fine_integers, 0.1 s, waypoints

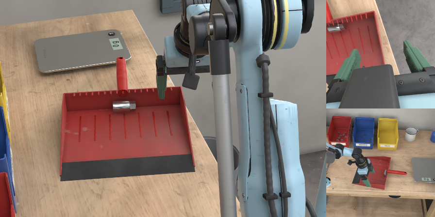R 304 -405 101, 20 -28 -94, -82 -58 0, 93. Camera -83 372 656, 41 -71 -57, -87 -49 -1
30431,-40503,10108,26129,-13572,4643,9300

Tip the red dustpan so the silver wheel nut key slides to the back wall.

29658,-39448,13803,26121,-13553,4642,9400
